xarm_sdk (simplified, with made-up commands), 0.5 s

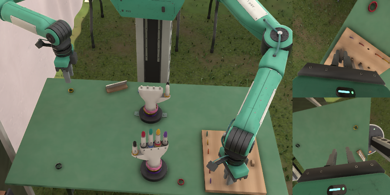R 434 -259 178, -1 1 -100, -100 -8 1, 31. L 720 377 53, 0 1 -100, -89 -46 0, 14. Base. Camera 1388 207 1094, -69 -12 -71, -16 99 -1
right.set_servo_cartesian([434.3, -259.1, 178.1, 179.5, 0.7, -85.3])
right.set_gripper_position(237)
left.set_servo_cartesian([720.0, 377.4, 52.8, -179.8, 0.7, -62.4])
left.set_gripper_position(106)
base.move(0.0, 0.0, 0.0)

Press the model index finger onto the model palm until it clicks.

right.set_servo_cartesian([434.1, -259.2, 178.2, 179.6, 0.7, -85.3])
left.set_servo_cartesian([693.8, 326.3, 108.5, -179.7, 0.7, -65.5])
left.set_gripper_position(2)
base.move(0.1, -0.2, 0.0)
